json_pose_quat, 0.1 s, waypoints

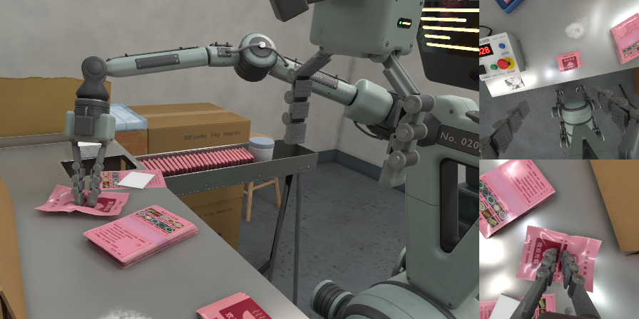R 730 -407 773, 18 29 -94, 86 -52 0, 12. L 593 68 996, 0 0 -100, 0 -100 0, 116. Camera 891 308 1121, -56 -76 -34, -82 56 9
{"right": {"position": [0.730, -0.407, 0.773], "rotation": [0.083, -0.858, -0.484, -0.150], "gripper": 0.012}, "left": {"position": [0.593, 0.068, 0.996], "rotation": [0.000, 1.000, 0.000, 0.000], "gripper": 0.116}}

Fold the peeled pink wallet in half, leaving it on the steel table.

{"right": {"position": [0.729, -0.408, 0.772], "rotation": [0.084, -0.859, -0.483, -0.151], "gripper": 0.010}, "left": {"position": [0.593, 0.067, 0.996]}}
